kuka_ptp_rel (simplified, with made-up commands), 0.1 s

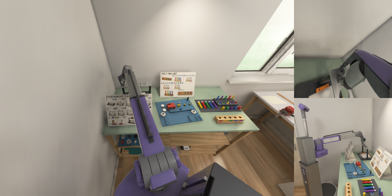R joints 32 95 256 21 -64 -36, 785 -369 1047, 0 0 -100, 100 1 0, 7, tips 14 28 122, 17 65 123, 7 35 81, -8 30 73, -18 31 64. Torso joints 683. Base. Head -49 44. Camera 11 108 1667, 48 -54 -69, -75 -66 0

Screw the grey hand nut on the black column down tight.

GRIP(1.9)
SET_thumb({thumb_x -4.5, thumb_y -17.2, thumb_z 4.2})
SET_index({index_x -2.2, index_y 17.2, index_z 3.0})
